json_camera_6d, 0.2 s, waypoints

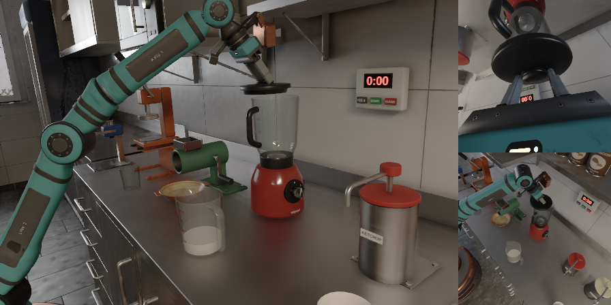R 101 -213 969, 59 72 37, -32 -21 92, 51. Camera 451, -6 -97 -25
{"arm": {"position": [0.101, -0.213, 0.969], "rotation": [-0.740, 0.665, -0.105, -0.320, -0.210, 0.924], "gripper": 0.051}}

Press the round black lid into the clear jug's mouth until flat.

{"arm": {"position": [0.127, -0.208, 0.974], "rotation": [-0.737, 0.667, -0.108, -0.325, -0.211, 0.922], "gripper": 0.041}}
